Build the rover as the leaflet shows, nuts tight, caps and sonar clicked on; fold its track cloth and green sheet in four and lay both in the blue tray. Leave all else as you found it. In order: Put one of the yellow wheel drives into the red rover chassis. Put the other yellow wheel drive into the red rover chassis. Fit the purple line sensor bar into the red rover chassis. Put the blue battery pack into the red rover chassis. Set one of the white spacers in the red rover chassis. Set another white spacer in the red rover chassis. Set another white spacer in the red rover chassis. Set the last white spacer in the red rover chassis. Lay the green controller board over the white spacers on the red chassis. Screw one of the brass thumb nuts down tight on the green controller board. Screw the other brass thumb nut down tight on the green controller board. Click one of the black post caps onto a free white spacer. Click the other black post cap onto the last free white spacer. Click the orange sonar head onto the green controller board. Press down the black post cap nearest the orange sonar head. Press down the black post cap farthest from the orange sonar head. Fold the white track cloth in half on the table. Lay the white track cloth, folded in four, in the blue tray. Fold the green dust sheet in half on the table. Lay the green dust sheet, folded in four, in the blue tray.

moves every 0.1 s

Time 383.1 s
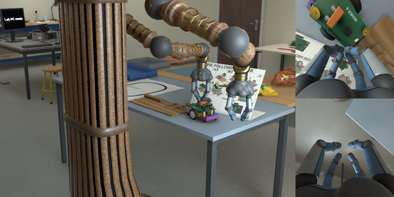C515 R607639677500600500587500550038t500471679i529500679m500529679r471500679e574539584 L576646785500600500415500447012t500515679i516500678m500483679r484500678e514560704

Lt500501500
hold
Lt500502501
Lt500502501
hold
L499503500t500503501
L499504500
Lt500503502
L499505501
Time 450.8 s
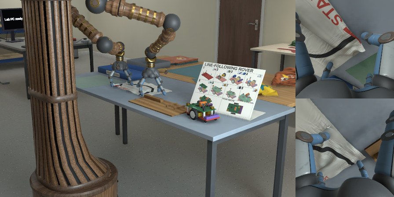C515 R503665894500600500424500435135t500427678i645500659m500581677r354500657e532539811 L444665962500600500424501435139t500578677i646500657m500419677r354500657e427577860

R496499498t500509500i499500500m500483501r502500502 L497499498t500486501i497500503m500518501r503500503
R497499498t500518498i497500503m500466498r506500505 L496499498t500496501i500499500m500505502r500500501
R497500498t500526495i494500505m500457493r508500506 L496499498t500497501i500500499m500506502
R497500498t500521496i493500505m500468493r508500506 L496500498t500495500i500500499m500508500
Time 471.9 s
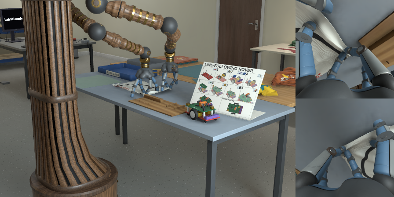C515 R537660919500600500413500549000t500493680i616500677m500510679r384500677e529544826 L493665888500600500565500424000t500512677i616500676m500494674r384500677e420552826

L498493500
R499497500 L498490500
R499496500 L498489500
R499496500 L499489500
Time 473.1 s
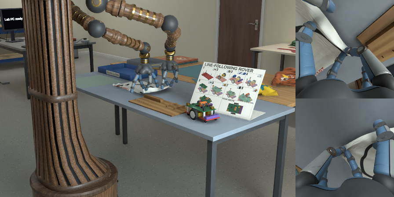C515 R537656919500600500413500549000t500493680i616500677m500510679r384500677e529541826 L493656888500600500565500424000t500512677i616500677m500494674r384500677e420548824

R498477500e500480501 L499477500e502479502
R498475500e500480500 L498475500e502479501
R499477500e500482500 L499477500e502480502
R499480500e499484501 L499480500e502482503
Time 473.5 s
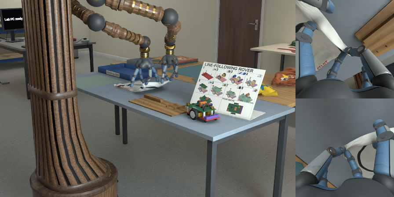C515 R537646919500600500413500549000t500493680i616500677m500510679r384500677e530532825 L493646888500600500565500424000t500512677i616500677m500494674r384500677e420538823

R499481500e499483501 L499482500e502482503
R499480500e499482501 L498481500e502482503
R498480500e499482501 L498479500e502481502
R498481500e499483501 L499480500e502482503
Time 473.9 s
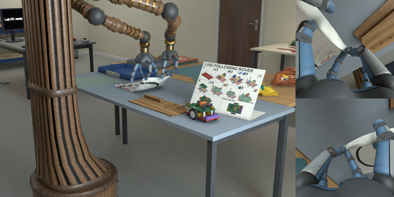C515 R537637919500600500413500549000t500493680i616500677m500510679r384500677e530523825 L493637888500600500565500424000t500512677i616500677m500494674r384500677e420529823

R498483500e499484502 L499483500e502483504
R499488500e498487503 L498489501e502486505
R499494500
L499499500
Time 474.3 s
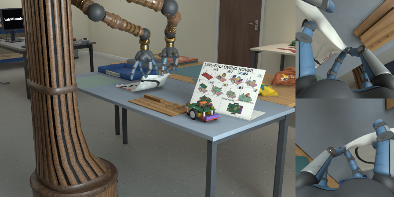C515 R537634919500600500413500549000t500493680i616500677m500510679r384500677e529517826 L492634888500600500565500424000t500512677i616500677m500494674r384500677e420524824

hold
R499498500
hold
hold
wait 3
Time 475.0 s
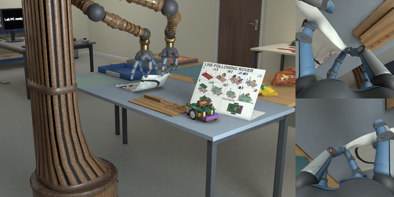C515 R537634919500600500413500549000t500493680i616500677m500510679r384500677e529517826 L493634888500600500565500424000t500512677i616500677m500494674r384500677e420524824

hold
R498493501 L498493501
R496486502 L496487503
R495479503500501500500 L495480504
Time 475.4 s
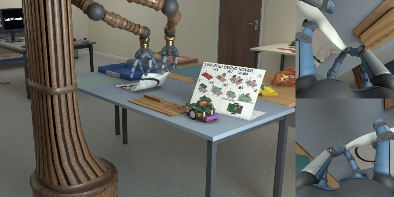C515 R537630920500600500413500550000t500493680i616500677m500510679r384500677e530516826 L492630889500600500565500424000t500512677i616500677m500494674r384500677e420522823

R494475504500502500500 L493475506500501500500
R494471505500502500500 L492471508500502500500
R494469506500503500500e504483502 L492469509500502500500
R493468506500504500500 L492468510500502500500e502491498
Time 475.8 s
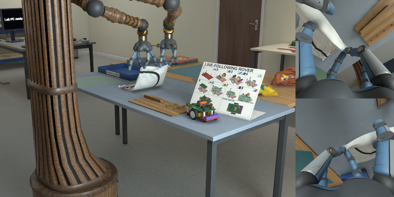C515 R535617922500600500415500553000t500493680i616500677m500510679r384500677e532510825 L489617893501600500562499422000t500512677i616500677m500494674r384500677e419517820

R493467505499504500500 L490468511500502501500e500495498
R493467505499505500500 L490468511500503501500e499500499
R494467505500506500500 L489468512500504500500e501501501
R494468503500509500500 L487467515500506500500e502503503
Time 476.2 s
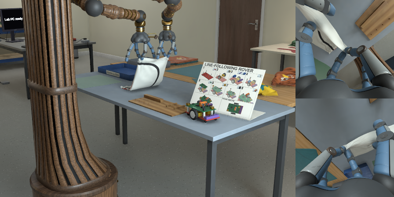C515 R532603924500600500421500561000t500493680i616500677m500510679r384500677e533502825 L485603898501600500558499419000t500512677i616500677m500494674r384500677e418516819

R494466501500512500500 L486467518500508501500
R494466499500514501500 L485468521500510501500
R494467498500516501500 L484468523500512501500e509503510
R494469496499518500500 L485468523500513500500
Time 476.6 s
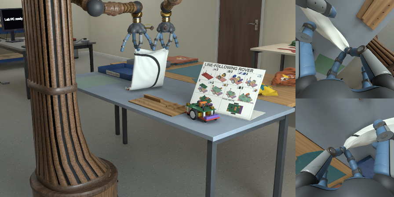C515 R530588924500600501437500578000t500493680i616500677m500510679r384500677e534495822 L479588907500600500543500410000t500512677i616500677m500494674r384500677e420516820

R494470495499518500500t500526482e502483496 L486471524500513500500
R493473495500517500500 L488473523500512501500
R493475495500516500500 L489475521500512501500e513504515
R492477494499516501500 L490477520500512501500e512506515
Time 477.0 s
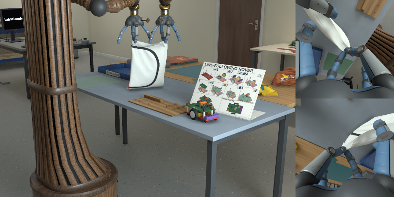C515 R528577921501600501460500592000t500493680i616500677m500510679r384500677e535488819 L475576917500600500525500403000t500512677i616500677m500494674r384500677e424516825

R492478494499516501500 L491479520500512501500
R493479494500516500500 L492479521500512500500
R491480492500516501500 L493480521500512500500
R490480492500517501500 L494481519500512500500
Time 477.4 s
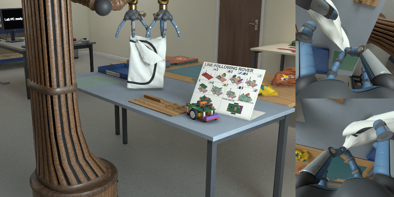C515 R525567918500600500485500599000t500494679i616500677m500510680r384500677e536483816 L472567926500600500506500400000t500512677i616500677m500494674r384500677e430516831

R490481491500517500500e500488493 L496481519500513500500
R490482490500516500500 L497482518500513500500e515494518
R489482490500516501500 L497483518500513500500e514490517
R489484491500517501500 L499484517500513500500e514481514
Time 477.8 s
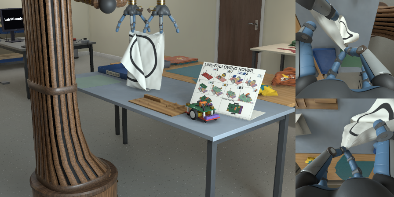C515 R521560914500600501511499599000t500494679i616500677m500510680r384500677e536477812 L471560934500600500485500401000t500512677i616500677m501494674r384500677e436512838

R489487491499517500500 L500486516500512500500e514475510
R489485491499516500500 L502485515500512500500e514468510
R488486491500516501500 L502487515501513500500e512470510
R488487491500516501500e500498493 L503487514501513500500e511479513
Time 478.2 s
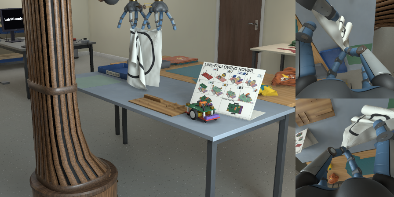C515 R517554909500600500536500593000t500494679i616500677m500510680r384500677e536473808 L473554941500600500466500406000t500511677i616500677m501494674r384500677e442500842

R487488491499516500500 L504488512500512500500
R488490492499515500500m500463472 L504489511501511500500
R489491494501513500500 L505491510501510500500
R491493495501510500500 L503493507500508500500e506491510
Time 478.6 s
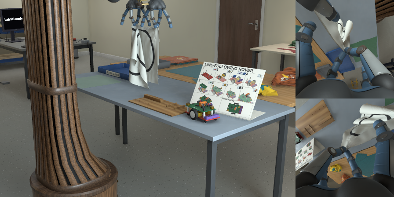C515 R512550906500600500556500583000t500493679i616500677m500510680r384500677e535471806 L476550946500600500451500413000t500511677i616500677m501494674r384500677e445496846

R493495496500507500500 L502495504500506500500e504487505
R495497498499504500500 Le502491502
hold
hold
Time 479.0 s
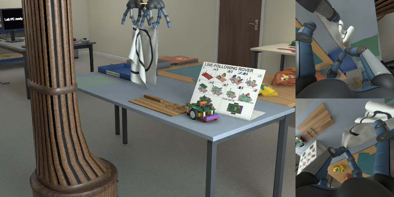C515 R511549905500600500560500580000t500493679i616500677m500510680r384500677e535469805 L476549946500600500448500415000t500511677i616500677m501494674r384500677e446492847

hold
hold
hold
hold
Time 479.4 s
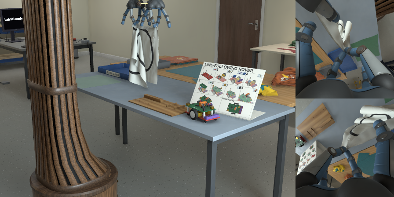C515 R511549905500600500560500580000t500493679i616500677m500510680r384500677e535469805 L476549946500600500448500415000t500511677i616500677m501494674r384500677e446492847

hold
hold
hold
hold
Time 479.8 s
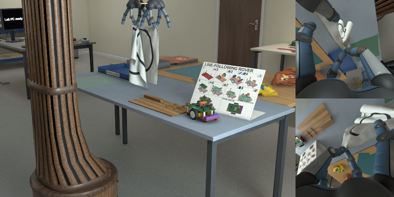C515 R511549905500600500560500580000t500493679i616500677m500510680r384500677e535469805 L476549946500600500448500415000t500511677i616500677m501494674r384500677e446492847

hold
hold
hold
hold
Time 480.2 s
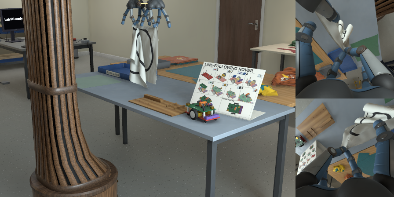C515 R511549905500600500560500580000t500493679i616500677m500510680r384500677e535469805 L476549946500600500448500415000t500511677i616500677m501494674r384500677e446492847

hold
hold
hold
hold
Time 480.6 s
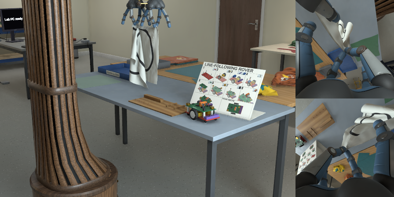C515 R511549905500600500560500580000t500493679i616500677m500510680r384500677e535469805 L476549946500600500448500415000t500511677i616500677m501494674r384500677e446492847

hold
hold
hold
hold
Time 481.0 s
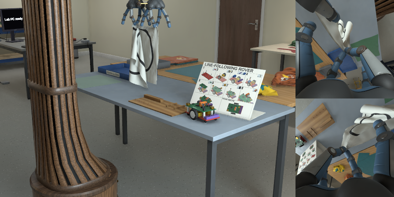C515 R511549905500600500560500580000t500493679i616500677m500510680r384500677e535469805 L476549946500600500448500415000t500511677i616500677m501494674r384500677e446492847

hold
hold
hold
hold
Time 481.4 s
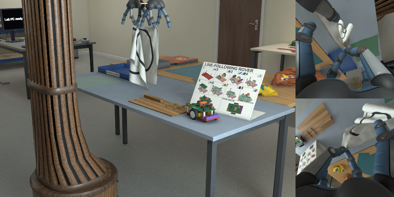C515 R511549905500600500560500580000t500493679i616500677m500510680r384500677e535469805 L476549946500600500448500415000t500511677i616500677m501494674r384500677e446492847

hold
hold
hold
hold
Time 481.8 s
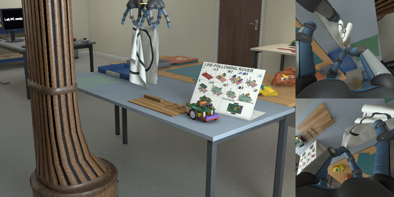C515 R511549905500600500560500580000t500493679i616500677m500510680r384500677e535469805 L476549946500600500448500415000t500511677i616500677m501494674r384500677e446492847

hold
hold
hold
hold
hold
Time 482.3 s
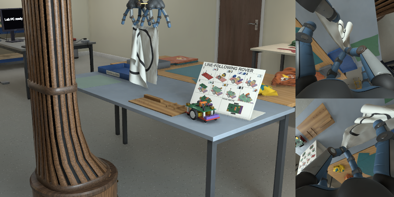C515 R511549905500600500560500580000t500493679i616500677m500510680r384500677e535469805 L476549946500600500448500415000t500511677i616500677m501494674r384500677e446492847

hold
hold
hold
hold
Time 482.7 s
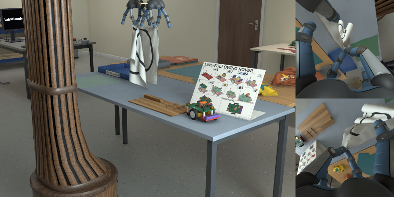C515 R511549905500600500560500580000t500493679i616500677m500510680r384500677e535469805 L476549946500600500448500415000t500511677i616500677m501494674r384500677e446492847

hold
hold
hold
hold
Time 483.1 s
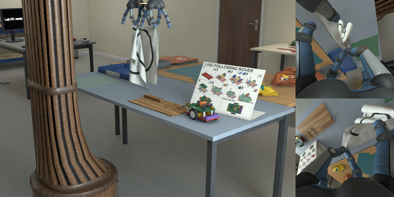C515 R511549905500600500560500580000t500493679i616500677m500510680r384500677e535469805 L476549946500600500448500415000t500511677i616500677m501494674r384500677e446492847

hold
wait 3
R498499503501498500500 L495499501500499500500
R497498507501494500500 L490498501500496500500
R497498512500491500500 L486498501500493499500
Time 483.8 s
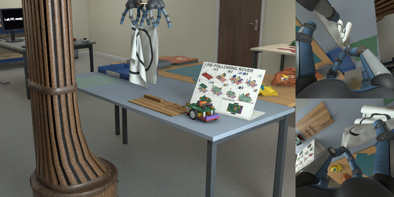C515 R511549907500600500555500584000t500493679i616500677m500510680r384500677e535470806 L474549946500600500451500413000t500511677i616500677m501494674r384500677e445493847

R496498515500489500500 L483498502500491499500
R494498518500486500500 L481498502500490500500
R495498520500485499500e499501521 L479498501499488501500
R494498521500485499500e498499523 L479499500499488501500
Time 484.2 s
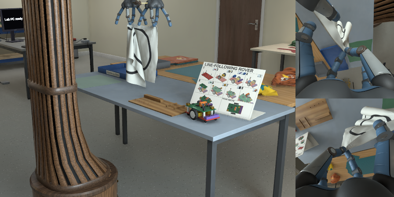C515 R510548916500600500536500593000t500494679i616500677m500510680r384500677e535471814 L466548947500600500467500406000t500511677i616500677m501494674r384500677e445493846

R494498521500485500500 L480499500500488500500
R493499521500484500500 L480499500500488500500
R493499522501484499500 L481498499500489500500
R492498523501485499500 L482499499500489501500
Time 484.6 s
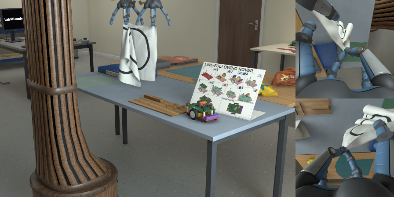C515 R508548926500600500512500599000t500494679i616500677m500510680r384500677e534472824 L458548947500600500484500401000t500511677i616500677m501494674r384500677e444493845

R491498523501485500500 L482499499500488501500
R491499524500485500500e495502524 L482499499500488500500e500499499
R490499524500485499500e494501526 L483499499500488500500e500499498
R488499524501485499500e494504524 L484499498500488500500
